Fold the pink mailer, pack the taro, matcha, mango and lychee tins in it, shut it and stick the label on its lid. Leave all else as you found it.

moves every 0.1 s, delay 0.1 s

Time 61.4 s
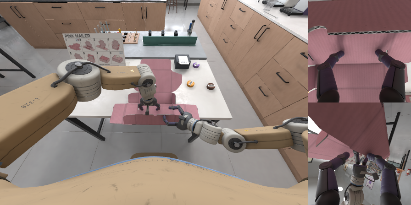C556 R519629319439548563445531423044t500466646i500527646e615578274 L493645337501599514400501502080t500549646i500452647e449552305 E500556

R520503467510493490500i500501500
R524506473512491488500i500503501
R515504485508494492500i500505501
R504501494503497497500i500505501
Ri500504500
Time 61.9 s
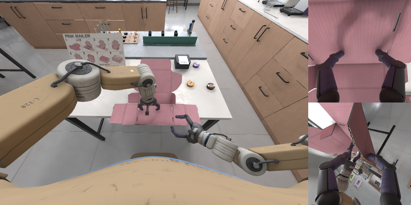C556 R528631306439548563459550423047t500466646i500530647e622578263 L493645337502599514400501502080t500549646i500452647e449552306 E500556

hold
R500499500 Li500499501
R504501501502490498500
R510505503503477496500
R514508504503471494500e516458516
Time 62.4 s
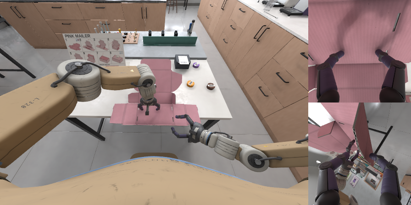C556 R529631307434548557469553421050t500466646i500533646e625575263 L493645337501599514400501502080t500548646i500452647e449552306 E500556

R516509504502470493500
R516508505502469493500
R515508504502469493500
R515507505502469493500
R514506506502470494500
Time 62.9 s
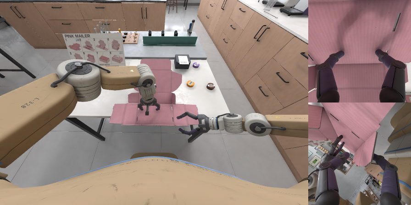C556 R537637308418555518522558421050t500466646i500533646e628559272 L493645337501599514400501502080t500549646i500452646e449552306 E500556

R511499515501480496500
R506491525500492498500
R498489531
R489492531
R480495528
